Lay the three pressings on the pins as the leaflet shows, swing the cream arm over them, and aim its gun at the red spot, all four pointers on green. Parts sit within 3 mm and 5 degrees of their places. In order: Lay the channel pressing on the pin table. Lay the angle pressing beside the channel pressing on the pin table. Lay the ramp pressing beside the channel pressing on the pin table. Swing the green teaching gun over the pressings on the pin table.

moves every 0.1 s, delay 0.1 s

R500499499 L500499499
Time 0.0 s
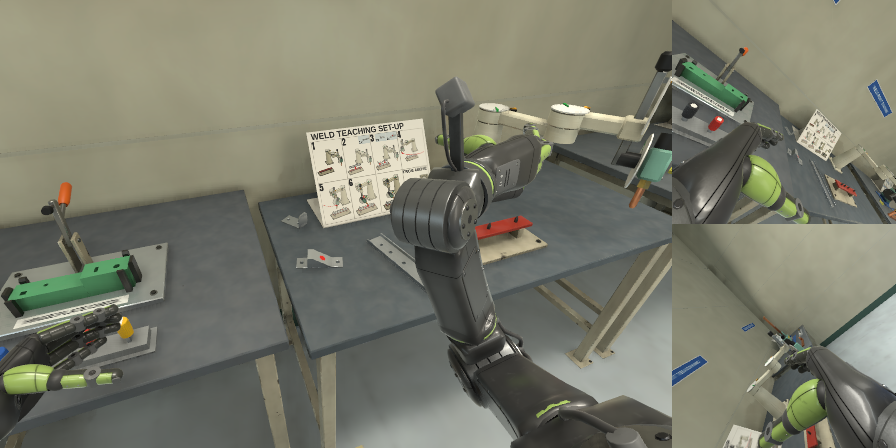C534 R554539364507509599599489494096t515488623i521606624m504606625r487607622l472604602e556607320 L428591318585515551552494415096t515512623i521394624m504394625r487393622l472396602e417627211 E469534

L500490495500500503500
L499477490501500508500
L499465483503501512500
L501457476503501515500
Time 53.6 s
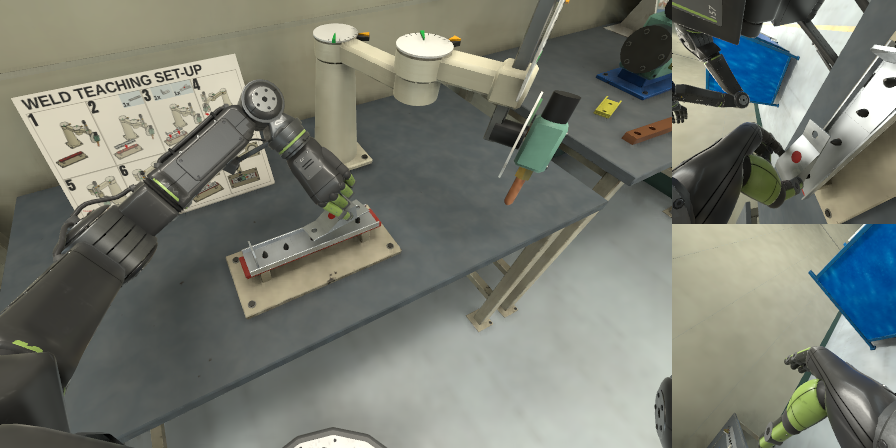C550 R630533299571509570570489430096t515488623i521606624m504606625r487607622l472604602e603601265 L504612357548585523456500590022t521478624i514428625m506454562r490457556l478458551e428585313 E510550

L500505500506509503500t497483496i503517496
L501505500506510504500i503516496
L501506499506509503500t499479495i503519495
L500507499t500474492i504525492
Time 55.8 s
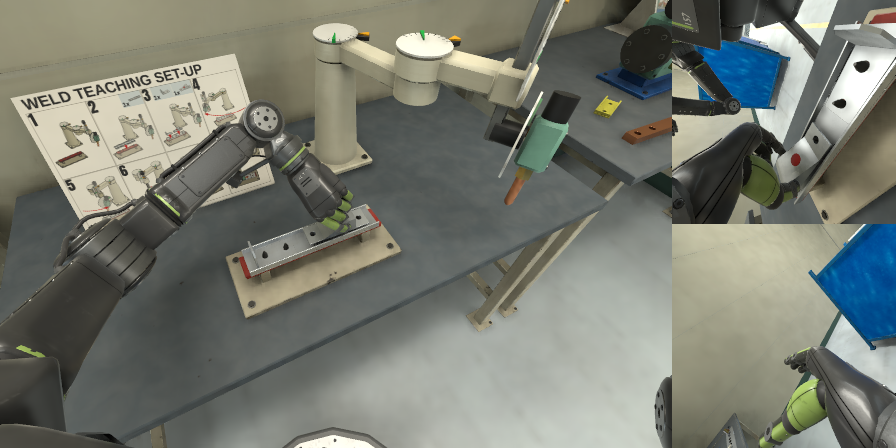C550 R630533299571509570570489430096t515488623i521606624m504606625r487607622l472604602e603601265 L504618356554580527460495592023t516479624i516429625m506454562r490457556l478458551e426590310 E510550

L499498498499498497500t502469491i504528491
Lt502470491i504527491
L500498499
hold
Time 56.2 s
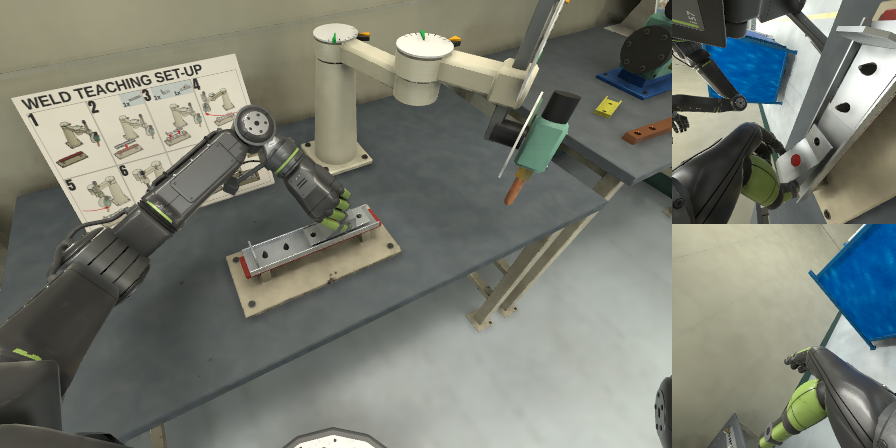C550 R630533299571509570570489430096t515488623i521606624m504606625r487607622l472604602e603601265 L504618356556578528457498590022t515479624i517429625m506454562r490457556l478458551e425591308 E510550

Lt503469490i503528490
hold
Lt503468490i502529490
L500499499t503465488i501532487
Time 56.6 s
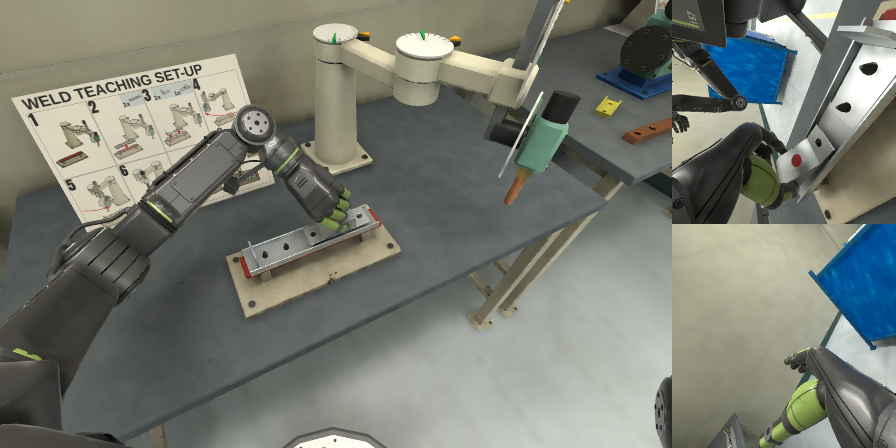C550 R630533299571509570570489430096t515488623i521606624m504606625r487607622l472604602e603601265 L504618356556578528457498590022t515479624i519428625m506454562r490457556l478458551e425591309 E510550

Lt504464487i502534486
Lt504466488i504531488
Lt504469490i505528490
Lt503472492i504525492
L500499500500499502500t503474493i504523493
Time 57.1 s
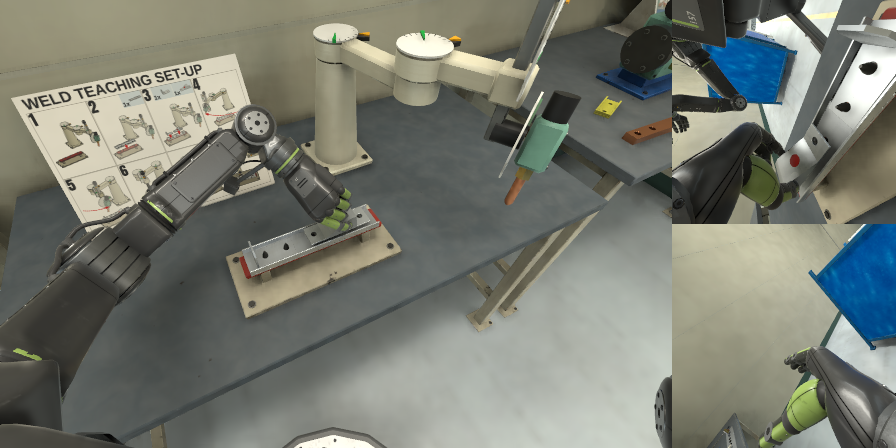C550 R630533299571509570570489430096t515488623i521606624m504606625r487607622l472604602e603601265 L504618356556578528457498590022t515479624i514429625m506454562r490457556l478458551e425591309 E510550

L499500501499498504500t503475493i504522493
L499503501499499503500t502476494i503522494
L499506500t502475493
L500507499t502470491i503527491
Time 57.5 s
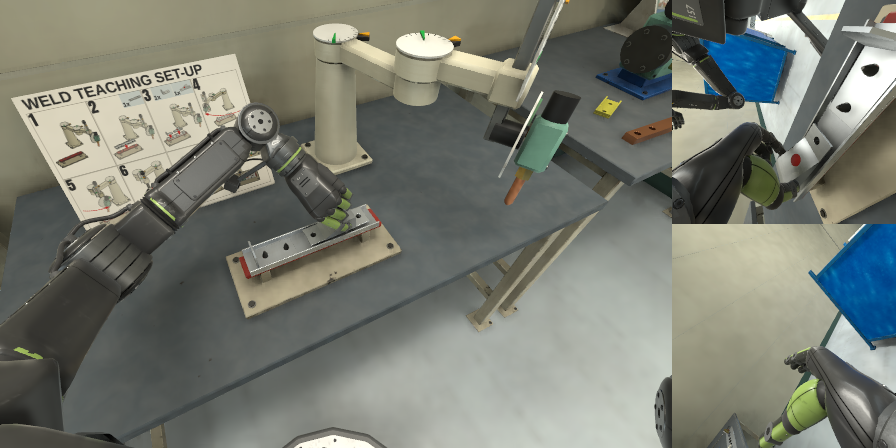C550 R630533299571509570570489430096t515488623i521606624m504606625r487607622l472604602e603601265 L504619356553580528456497590023t516479624i516428625m506454562r490457556l478458551e426591309 E510550

L500508498
L500505498
Lt503471491
hold
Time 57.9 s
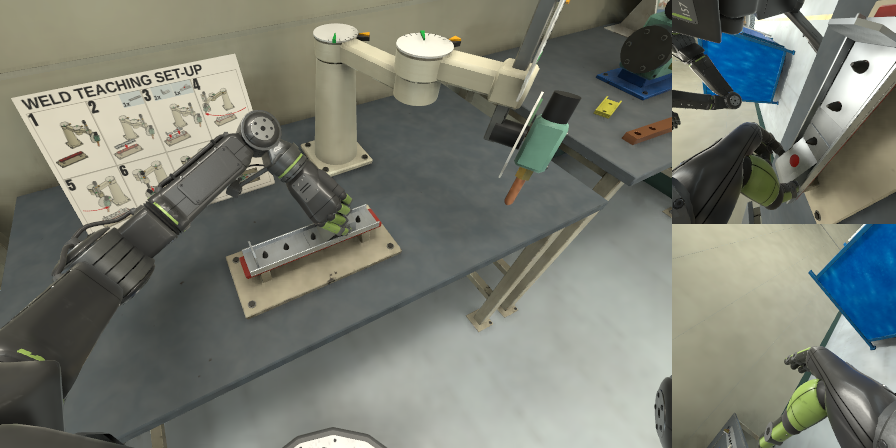C550 R630533299571509570570489430096t515488623i521606624m504606625r487607622l472604602e603601265 L504622357553580528456497590023t515479624i514429625m506454562r490457556l478458551e426592309 E510550

hold
L500501499t502482496i503516496
Lt500497500i500503500
Lt500502500i500498500
Lt500503500i500496500
Lt500507500i500492500m500501502r500501501l500501501
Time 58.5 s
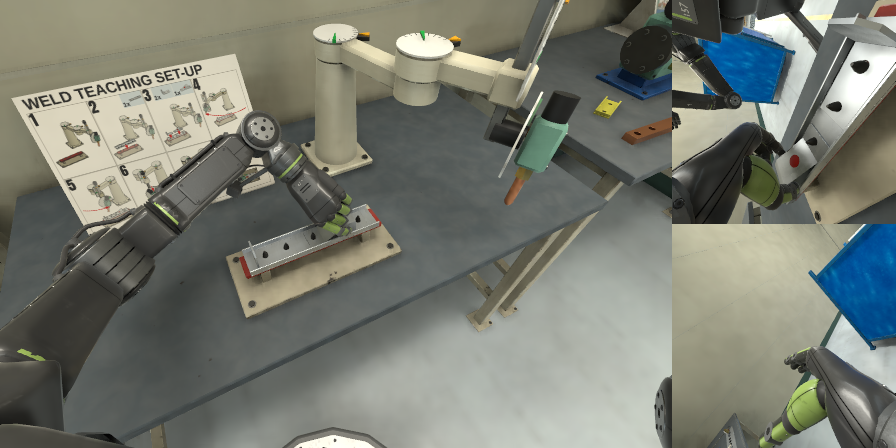C550 R630533299571509570570489430096t515488623i521606624m504606625r487607622l472604602e603601265 L504622357553580528456497590025t515482625i514428625m506454562r490457556l478458551e426592309 E510550

Lt501508499i501490500m500502506r500501502
Lt500506500i500494501m500502507r500502506l500502505
Lt500502500m500501507r500501504l501501504
Lt500499500i500501500m500500506r500503504l501502504
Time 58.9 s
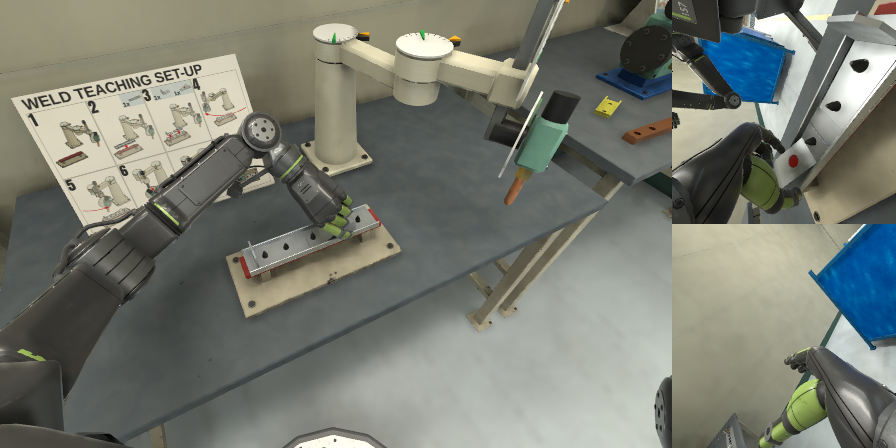C550 R630533299571509570570489430096t515488623i521606624m504606625r487607622l472604602e603601265 L504622356553580528456497590036t515489624i515418625m506456567r490458558l478460553e426592309 E510550

Lr500501505l501501504
Lm500500503l500500504
hold
Lr500500502
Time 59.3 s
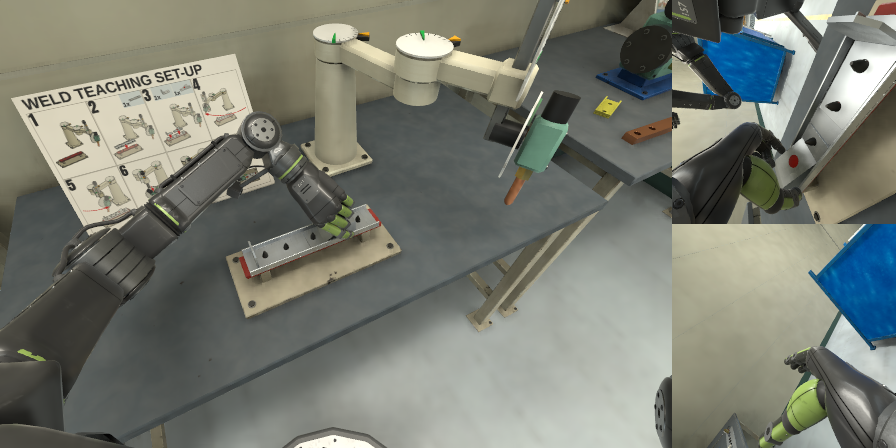C550 R630533299571509570570489430096t515488623i521606624m504606625r487607622l472604602e603601265 L504622356553580528456497590035t515488624i515419625m506457573r490460564l479461558e426592309 E510550

Lr500500501
L499498499
L497488498e495494502
L494475496e491489503
L492465490500499500500
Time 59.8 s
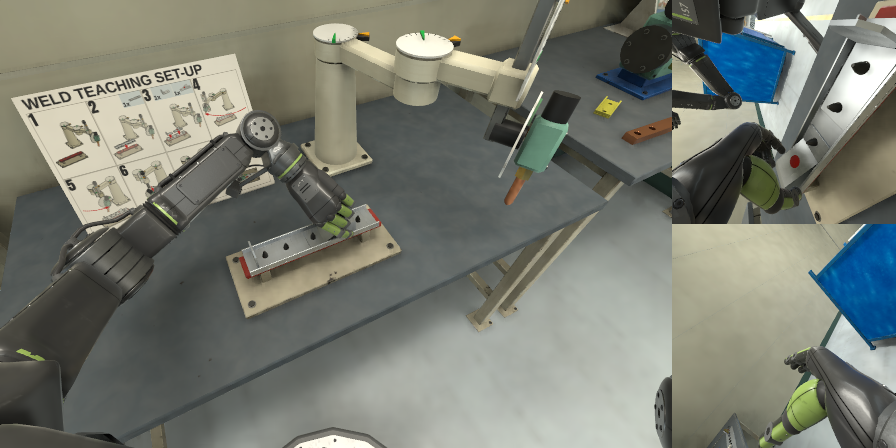C550 R630533299571509570570489430096t515488623i521606624m504606625r487607622l472604602e603601265 L504620356553580528456497590035t515488624i515419625m506457574r490460566l478461560e425591309 E510550

L492458484
L491455478499499499500
L492456474498498499500
L493457471498498499500
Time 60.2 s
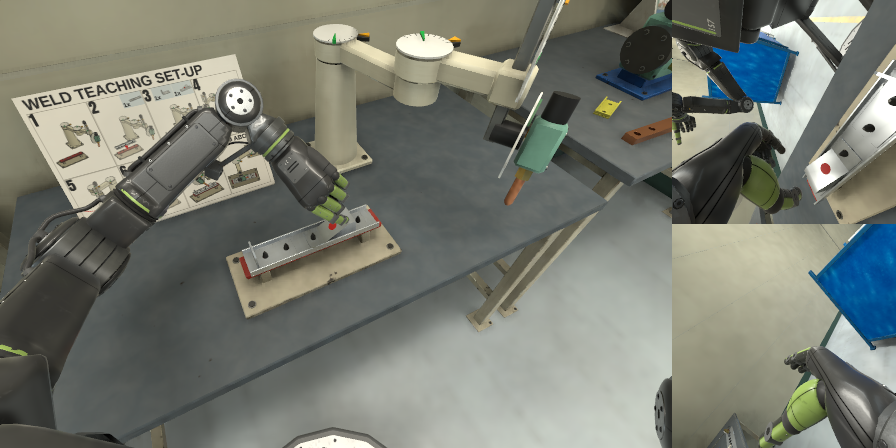C550 R630533299571509570570489430096t515488623i521606624m504606625r487607622l472604602e603601265 L501606351553580529455497589035t515488624i515419625m506457574r490460566l478461560e419587309 E510550

L493457471498498499500
L493457471498498499500
L493458471499498499500e487485500
L493458471499498499500e488483501
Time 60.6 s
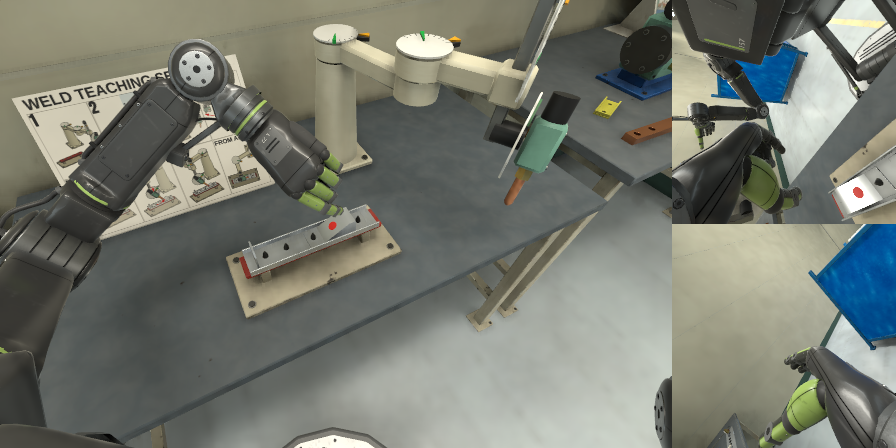C550 R630533299571509570570489430096t515488623i521606624m504606625r487607622l472604602e603601265 L498587339553580529452500587035t515488624i515419625m506457574r490460566l478461560e412582308 E510550

L493457470498497498500e491483502
L494458470498497498500e494483503
L494457471498498499500e494481504
L493457471498498499500
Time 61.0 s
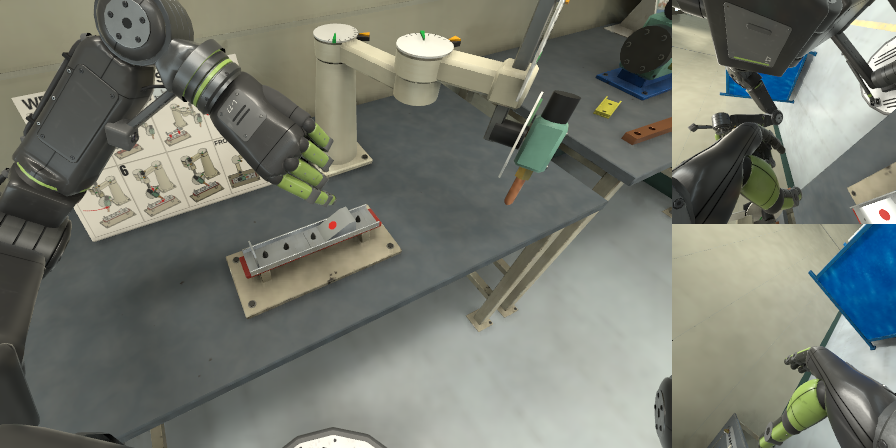C550 R630533300571509570570489430096t515488623i521606624m504606625r487607622l472604602e603601265 L494566325553579530447503585035t515488624i515419625m506457574r490460566l478461560e408574309 E510550

L493458471498498499500
L494462473499498498500
L495467476499498499500
L496473481
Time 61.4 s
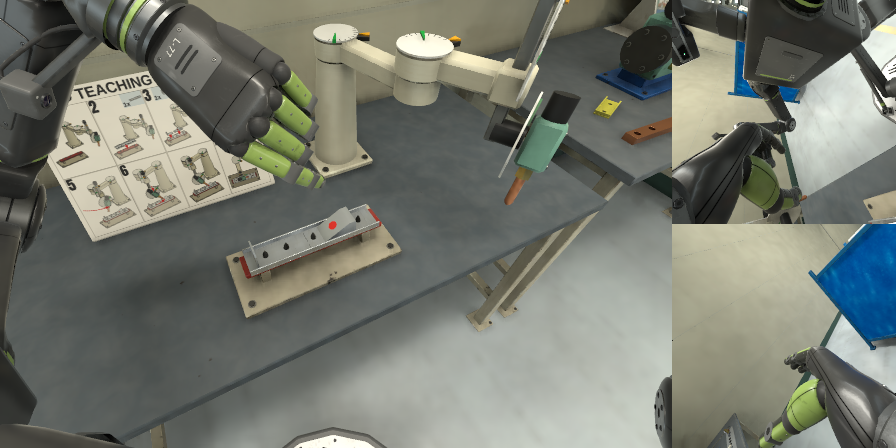C550 R630533300571509570570489430096t515488623i521606624m504606625r487607622l472604602e603601265 L492548312553579531444505583035t515488624i515419625m506457574r490460566l478461560e406564311 E510550

L497479485499500499500
L498488491
hold
hold
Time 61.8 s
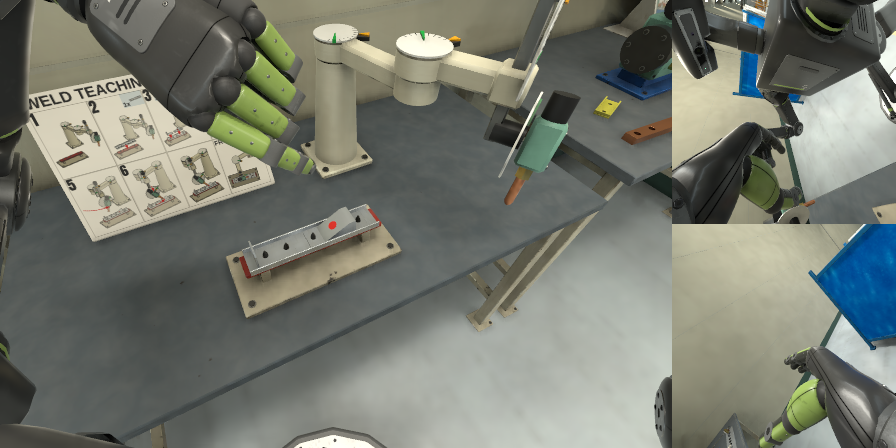C550 R630533300571509570570489430096t515488623i521606624m504606625r487607622l472604602e603601266 L490539306553579530443507582035t515488624i515419625m506457574r490460566l478461560e407558312 E510550

hold
L500499499
B497499501
B487497507
B472494516
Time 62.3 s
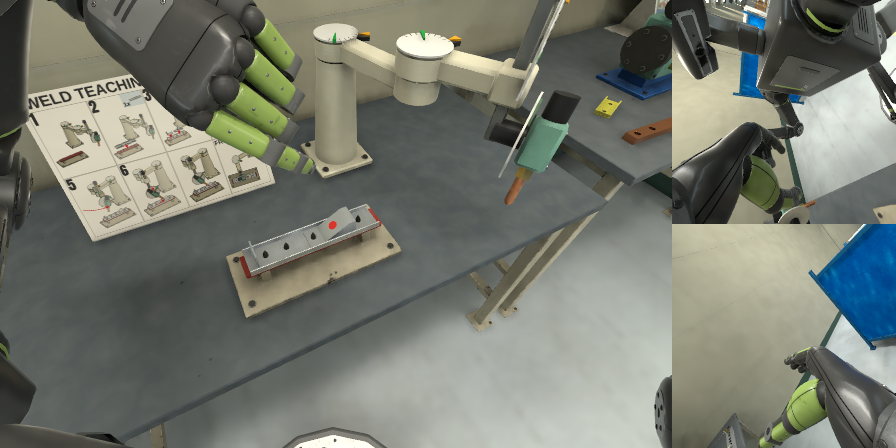C550 R630533300571509570570488430096t515488623i521606624m504606625r487607622l472604602e603601265 L490539306553579530443507582035t515488624i515419625m506457574r490460566l478461560e407558312 E510550

B459491524
B453490527
B455490525
B465492520
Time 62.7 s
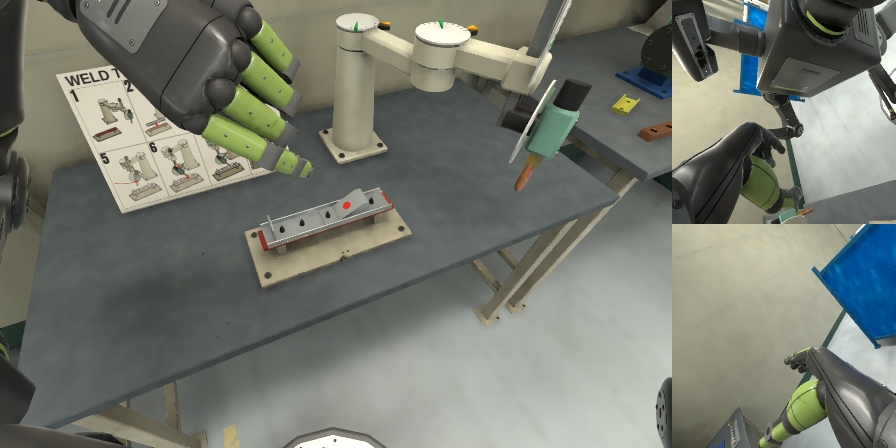C550 R630532298571508570570489430096t515488623i521606624m504606625r487607622l472604602e604601265 L490539305553579530444507582035t515488624i515419625m506457574r490460566l478461560e407558312 E510550

B481496512
hold
hold
hold
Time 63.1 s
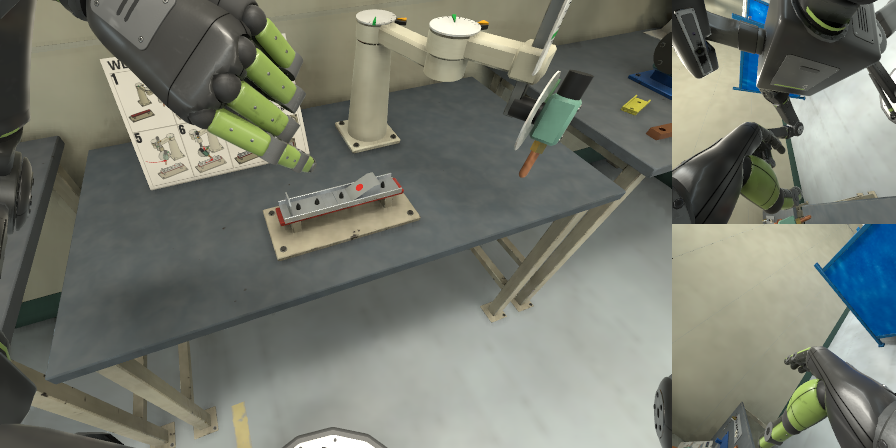C550 R631533301571508570571489430096t515488623i521606624m504606625r487607622l472604602e603601268 L490539307553579530443507582035t515488624i515419625m506457574r490460566l478461560e407559314 E510550

hold
hold
hold
hold
